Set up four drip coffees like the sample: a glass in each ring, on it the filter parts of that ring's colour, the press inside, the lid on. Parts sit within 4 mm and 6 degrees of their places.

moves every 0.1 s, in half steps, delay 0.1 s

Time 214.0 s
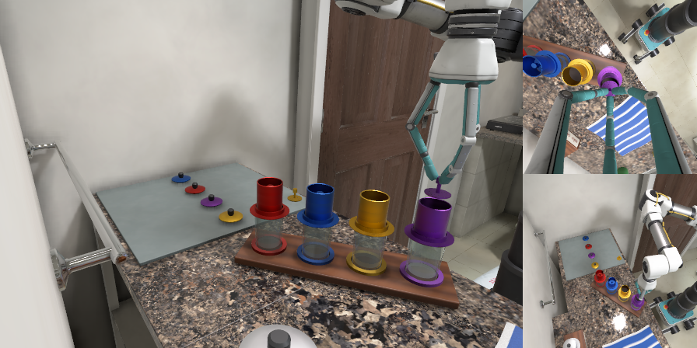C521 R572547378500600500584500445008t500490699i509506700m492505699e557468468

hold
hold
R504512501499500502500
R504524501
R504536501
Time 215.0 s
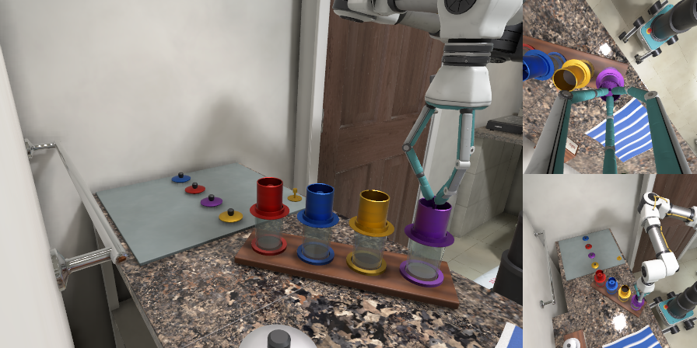C521 R573556378500600500584500445008t500490699i509505700m492505699e557471468

hold
Ri489493495m509495496
hold
Rt500508497i489492495m510495496
hold
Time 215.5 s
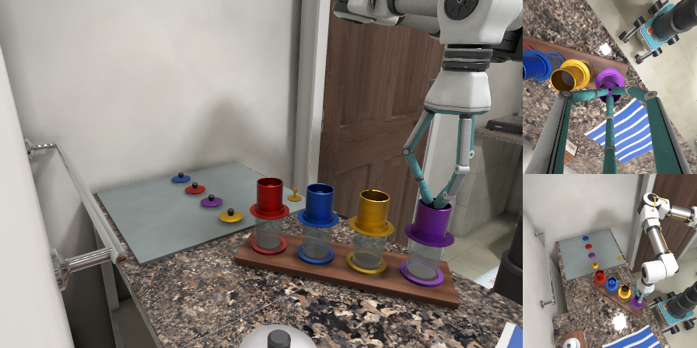C521 R573557378500600500584500445007t500490699i509505699m492505699e556472467

Ri488492495m510494496
Rt500504498i494496497m505497498
Rt500500501i500501500m500499500
Rt500499500i501501500m499501500
Rt500499500i501501500m499501500
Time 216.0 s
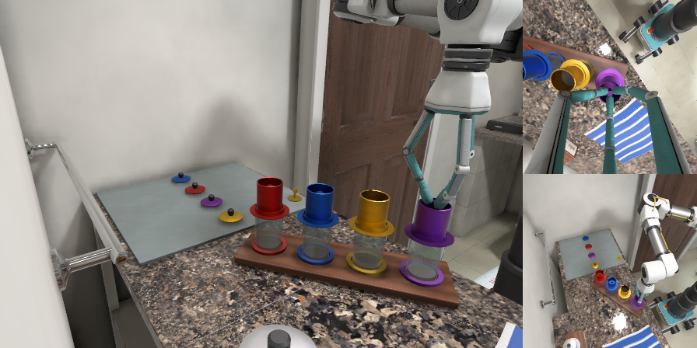C521 R573557378500600500584500445010t500489700i510506700m491505699e556472467

Rt500498500i502501500m498501500
Rt500498500
R502492501i501500500
R502480501
R494472513
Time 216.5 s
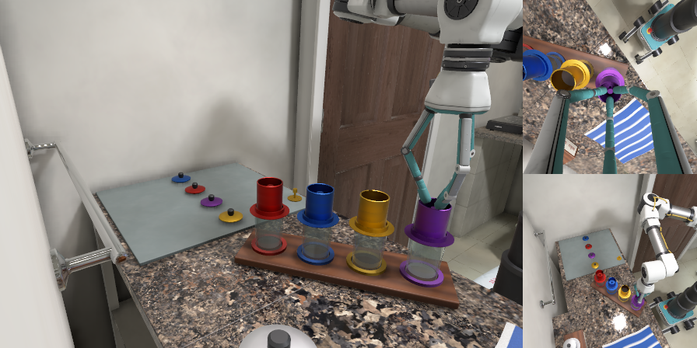C521 R573557378500600500584500445014t500487699i512507700m489506699e556472467

R481472536
R464486567
R448506595e493510604
R437524611e495520617
R435534617e500526621
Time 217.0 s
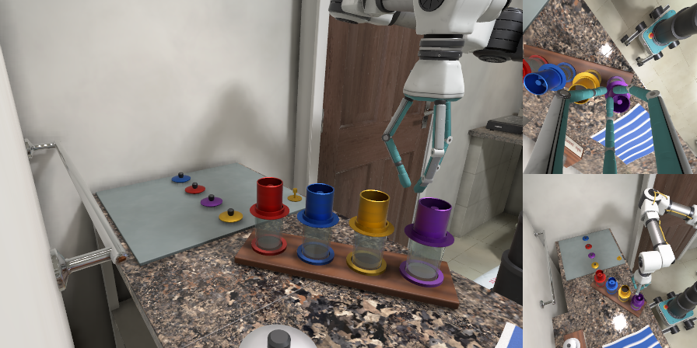C521 R566554389500600500584500445014t500487699i512507700m489506699e556472478

R435540617e506534623
R435542617e513536622
R435542617e519534616
R435542618
R435544617m499501500
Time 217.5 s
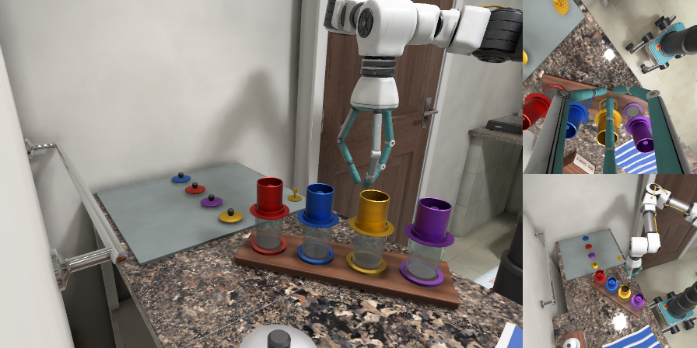C521 R552563414500600499584500445014t500486699i512507700m489506699e557478503

R435544617
R433544616
R433542616e540528593
R435544618e541524583
R435544617
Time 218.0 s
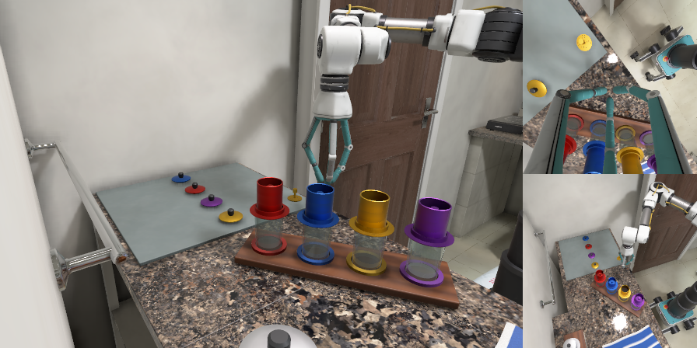C521 R537573438500600499584500445015t500486699i512507700m488507700e564485523

R437540611
R444536600
R456528581
R469520558
R482510534
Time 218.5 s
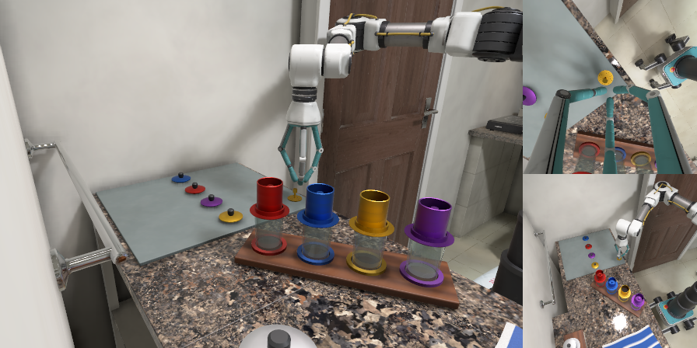C521 R525581459500600500584500445015t500486699i512507700m488507700e571489536

R493504517
hold
hold
hold
R504508499t500497500i502502500m498501500
R504518499t500496500i503502500m497502500
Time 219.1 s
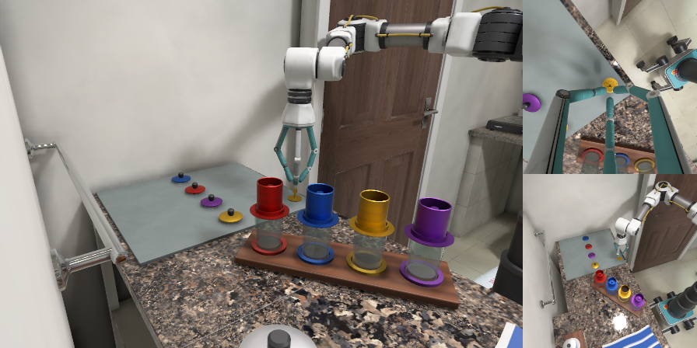C521 R523582463500600500584500445015t500486699i512507700m488507700e573490538

R504526499
R502526499t500498500
R502522499
R502516501
hold
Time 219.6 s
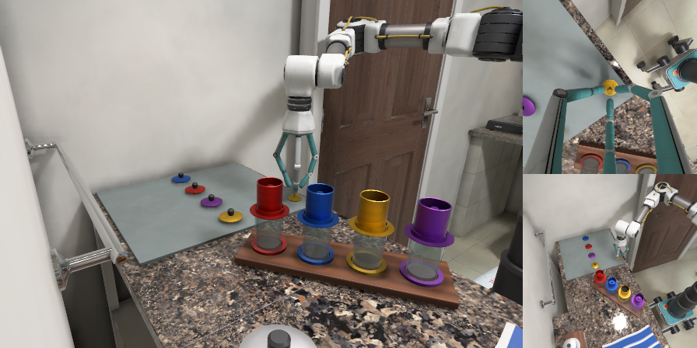C521 R523587462500600500584500445023t500482699i515509700m485509700e572491537

hold
R504498499
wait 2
Rt500505500i495497500m504497500
hold
Rt500505500i495497500m504497500
